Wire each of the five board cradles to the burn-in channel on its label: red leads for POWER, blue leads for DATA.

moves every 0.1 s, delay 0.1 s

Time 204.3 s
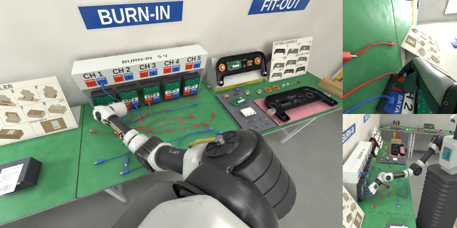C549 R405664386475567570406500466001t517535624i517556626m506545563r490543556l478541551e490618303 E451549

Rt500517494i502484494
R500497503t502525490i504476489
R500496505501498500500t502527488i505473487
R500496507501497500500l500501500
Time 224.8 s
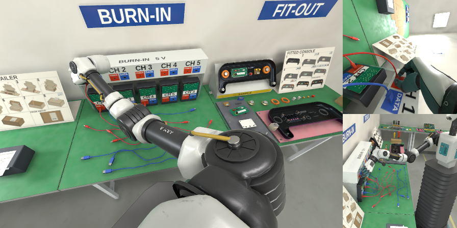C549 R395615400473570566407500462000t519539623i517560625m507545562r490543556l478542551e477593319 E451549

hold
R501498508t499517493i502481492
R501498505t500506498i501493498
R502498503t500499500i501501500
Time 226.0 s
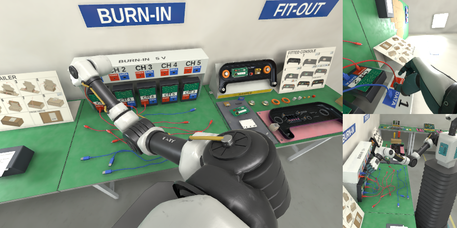C549 R406610388476569569406500467013t516528624i515568626m506543572r490541562l478539556e485610308 E451549

R560505480500516500500m500500502r500500502l500500502
R561510485499518499500r500500502l501499502
R560512489499519499500r500500502l500500502
R560514493500520499500l500500501
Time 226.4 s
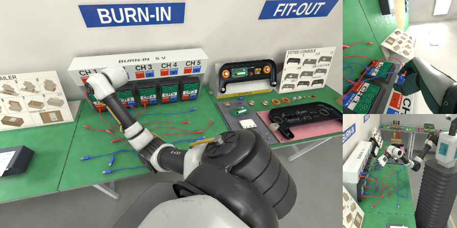C549 R430612381491569572401500487013t515527625i515567626m506543574r490541565l479539559e497623299 E451549

R559516495500521500500
R559518497500521500500
R558518498500522500500
R558519500500522499500
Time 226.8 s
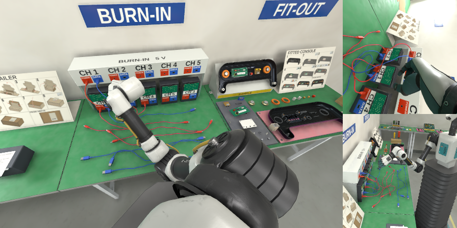C549 R454619380510569572401500515013t515527625i515567626m506543574r490541566l478539559e513631294 E451549

R556520502500522499500
R555521504500521499500
R555521505500521500500
R555522507500521500500
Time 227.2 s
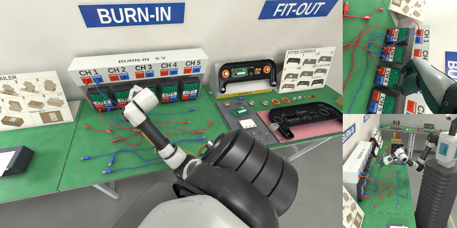C549 R477628381531569565410500543013t515527625i515567626m506543574r490541566l478539559e532634292 E451549

R554523508500521500500
R554525510500522499500
R553526512500521499500
R553528514500520500500
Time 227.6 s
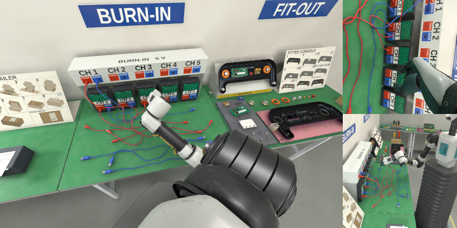C549 R499638385548569554426500567013t515527625i515567626m506543574r490541566l478539559e551631295 E451549

R552529517501519500500
R550531520500518500500
R548533522500517500500
R541532524500514500500
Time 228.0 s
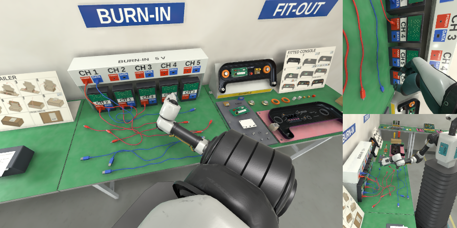C549 R520650392560570540445500583013t515527625i515567626m506543574r490541566l478539559e564624300 E451549

R534530524500510500500
R523524520500505500500
R515518515
R507509508
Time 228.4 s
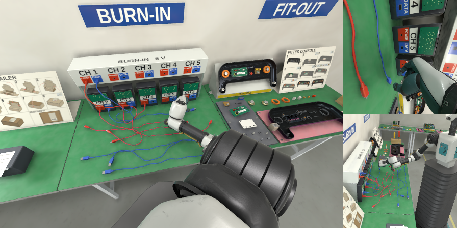C549 R533662400564570532455500590013t515527625i515567626m506543574r490541566l478539559e565622303 E451549

hold
hold
hold
hold
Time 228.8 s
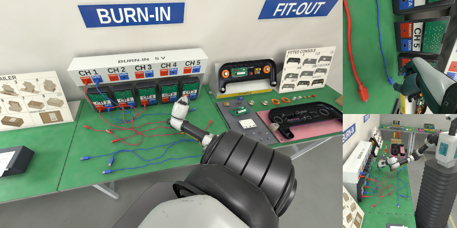C549 R534664402564570532455500589013t515527625i515567626m506543574r490541566l478539559e565622303 E451549

hold
R498498500
hold
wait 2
R503503501
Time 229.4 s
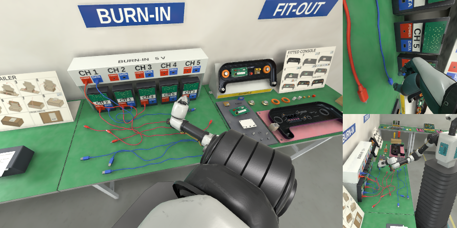C549 R534664402564570532455500589013t515527625i515567626m506543574r490541566l478539559e565622303 E451549

R507507503500501500500
R510511504500502499500
R510512505
R509512504501501500500
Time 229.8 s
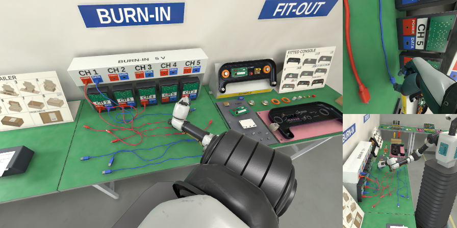C549 R537668403565569531457501590013t515527625i515567626m506543574r490541566l478539559e564622304 E451549

R507511503t500506500i500495500
R504509501
R502506501t499506500i500495500
Rt499506500i500494500
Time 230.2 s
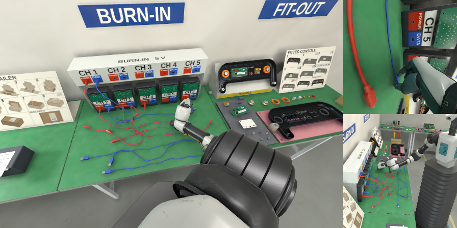C549 R540672405565569531457500590005t515532625i515562626m506543574r490541566l478539559e563622303 E451549

Rt500506500i500494500
Rt501503499i501497499
Rt501509497i501492497m500500499r500500499l501500499
Rt502515494i503486494m500500497r500500497l501500497
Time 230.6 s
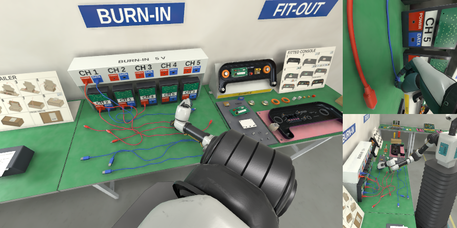C549 R540672405565569532457499590003t514535625i515561626m506543574r490541565l478539559e563622304 E451549

Rt502518493i503482493
Rt502516494m500500497r500500497l501500497
R500496496m500500497r500500497
R500488491m500500497l501501498
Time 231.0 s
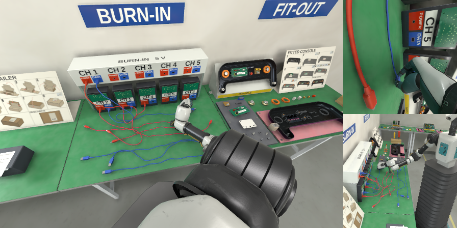C549 R540672404565569531457500590001t515536624i515560625m506544570r490540561l479539555e564622303 E451549

R497475485500498500500t502513496i503484495m500500497r500500497l500500498
R492464479500494500500t501508498i502489497m500500497l500500498
R484457474500489500500i501490497m500500497r500501497l500500498
R474453471500484499500t501510497i501489497m500500497l500501498
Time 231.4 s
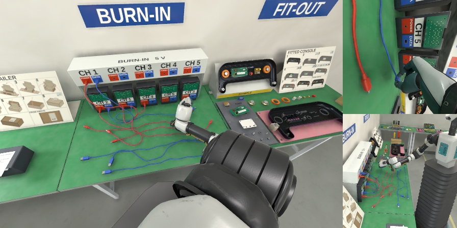C549 R537660397562569536450499587002t514535625i516560626m507544567r490541558l479539553e575616302 E451549

R464453471499480499500t502513496i502488496m500500497
R457456474499479500500t502515495i502486495r499501499l500501499
R454460478499478500500t502516494i503484494m500501498l500501499
R451464481500478500500t502518494i503483494r500501499
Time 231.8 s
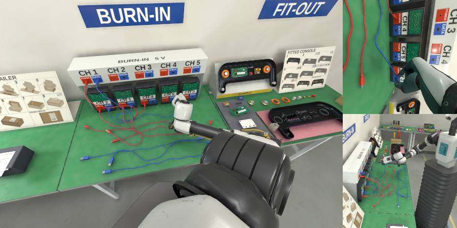C549 R521643388550569552428500570002t514535624i516559626m507544563r490542557l478541551e583608305 E451549

R449467484500477500500r500501499l500501500
R448470487500477500500t502515495i502486494
R447472490500477500500t502516494i502484493
R445474492500477500500t503517494i503483493
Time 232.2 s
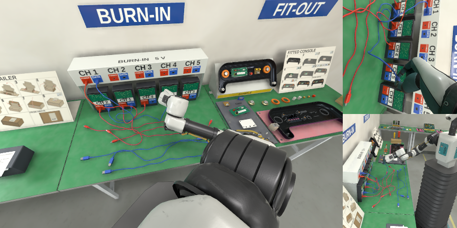C549 R501631383532569565410500544002t514535624i516560625m507545563r490543556l478542551e574615305 E451549

R444475496500477500500i503483494
R443476499500476500500
R443478503500477500500
R442479507500477500500
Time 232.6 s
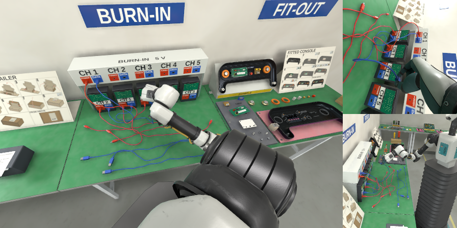C549 R478622383510569571401500514002t515535624i516560625m507545563r490543556l478542551e553625306 E451549

R441481513500478500500
R442483520500479500500
R446487525500483500500
R454490529500488500500
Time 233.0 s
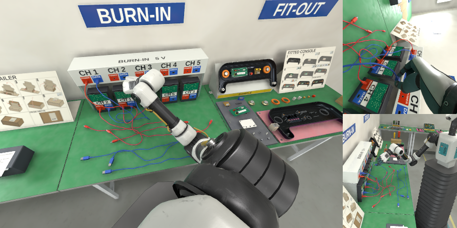C549 R455616390491570571401501487002t515535624i516560625m507545563r490543556l478542551e529624314 E451549

R464493529500492501500
R476495525
R488497516
R495498507
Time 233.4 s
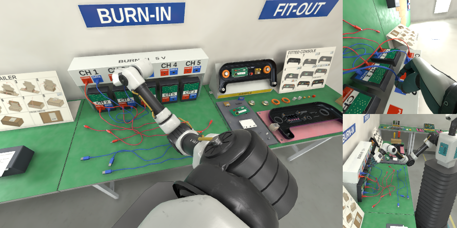C549 R444615400485570570402500479002t515535624i516560625m507545563r490543556l478542551e516618319 E451549

Rt502512496i502488496
Rt501508498i501492498
hold
hold
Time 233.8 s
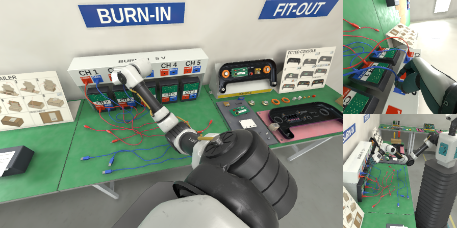C549 R443615400485570570402500480003t515535625i516560626m507545563r490543556l478542551e515618319 E451549

Rm500500501
R501498498
R502498498
hold
hold
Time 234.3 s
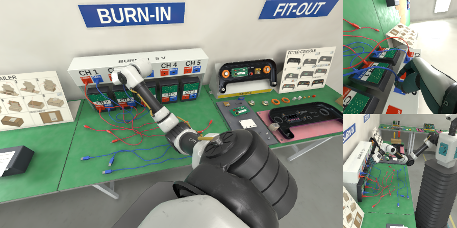C549 R444615400485570570402500480003t515535625i516560626m507545563r490543556l478542551e516618319 E451549

hold
R501499502500498502500
R501499505500497505500
R502499507
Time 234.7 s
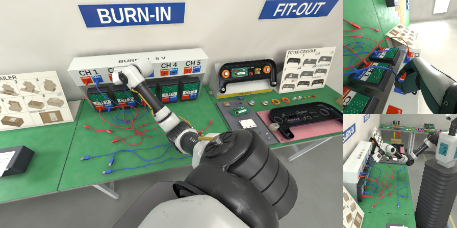C549 R444615401482569570403497478003t515535625i516560626m507545563r490543556l478542551e518617320 E451549

R500498506
R499497506
R498497506
R499497506500499500500
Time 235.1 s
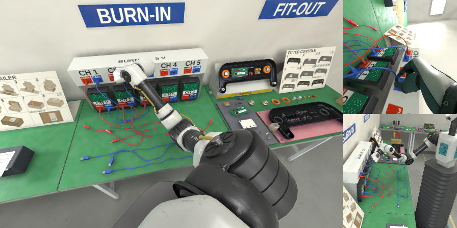C549 R443615404480569570403495477003t515535625i516560626m507545563r490543556l478542551e518616322 E451549

R500498505500498500500
R500498504500498500500t502509497i501491497
Rt501511497i501489496
Rt501512496i502487495m500500499
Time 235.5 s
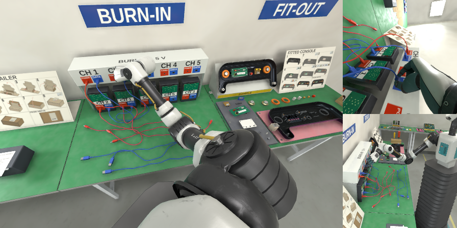C549 R443615406479569569403495475002t516535624i516560625m507545564r490543556l478542551e518615324 E451549

Rt500514495i502486495
Rt501516495i503485495
Rt501517494i503483494
R500499502501499500500t502524490i504476489
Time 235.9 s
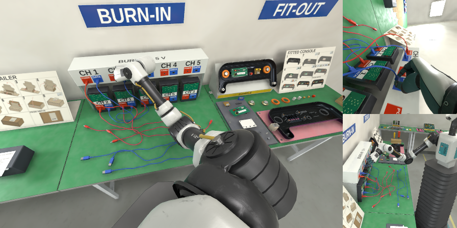C549 R443615406479569569403495475002t516535624i517560625m507545563r490543556l478542551e518615324 E451549

R500499504501498500500t502526489i504474488
R500498506501498500500
R500497509
R500498509500499500500
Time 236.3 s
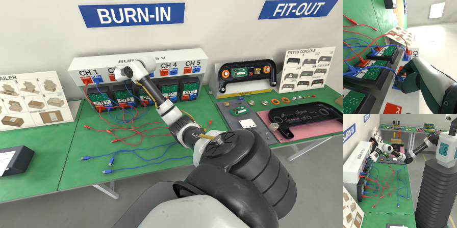C549 R443615408477569568404495472001t516536624i516559625m507545563r490543556l478542551e518613325 E451549

R500498510
R500498511t501525489
R499498512t501526489
R499499512
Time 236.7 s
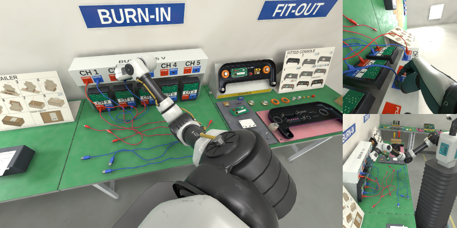C549 R443614409476570567404495471001t517536624i516559625m507545563r490543556l478542551e518612328 E451549

hold
hold
hold
R498500512
hold
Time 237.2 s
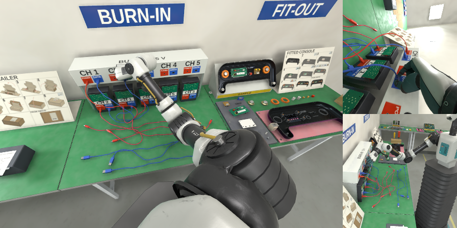C549 R443614410476570567404495471001t518536624i517559625m507545563r490543556l478542551e518612328 E451549

hold
R498500511
R498500511
hold
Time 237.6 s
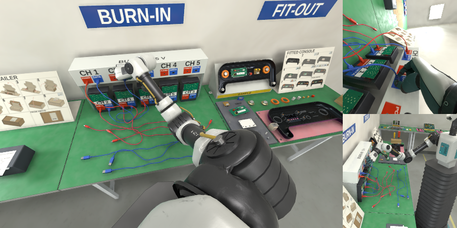C549 R442615410476570567404495471001t518536624i516560625m507545563r490543556l478542551e517612328 E451549

hold
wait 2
R500499506t500519493i503480492
R501499504t500507498i501493498
R501499501t500499500i500501500
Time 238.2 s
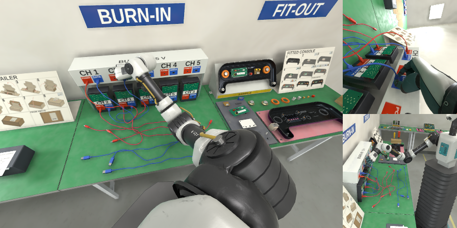C549 R443615410476570568404495471001t519537624i517561626m507545563r490543556l478542551e518612327 E451549

R501499498t500496500i499502500
R501496494t499494500i499503499
R502493487t498492500i499504499m500499505r500500503l501498502
R503487476i499503499m500499506r500499504l500499503
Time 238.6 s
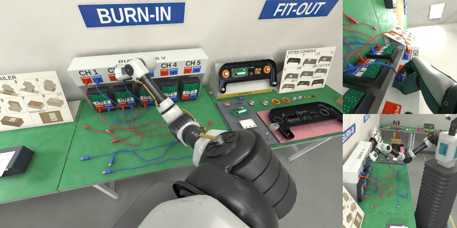C549 R443614407476569568404495472009t518531624i516566625m507544564r490543557l478541551e519613325 E451549

R504485465499500499500t498497500i499501500m500500506r500498507l500498506
R503486456492501499500m500500506r500499504
R502492450485503498500m500500502r500501503l500500502
R499498448479504498500m499500502r500500502l501500502
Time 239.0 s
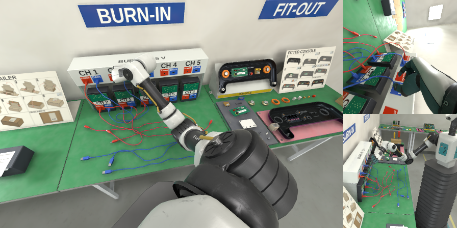C549 R445610391478575562404494474013t516528624i515567625m507544571r490541563l478539557e520617321 E451549

R497505450477504497500m499500502r500500502
R496510453476504497500
R496513455477505497500m500500502r500499501l500500501
R495516457477505497500r500499501l500500501
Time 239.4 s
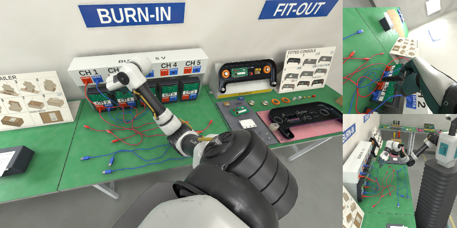C549 R444614372485592537402491483012t516528624i515567625m506543573r490541565l479539559e516620316 E451549

R495518458476505497500
R494521461476504498500
R494522463476504498500
R494524465476504498500
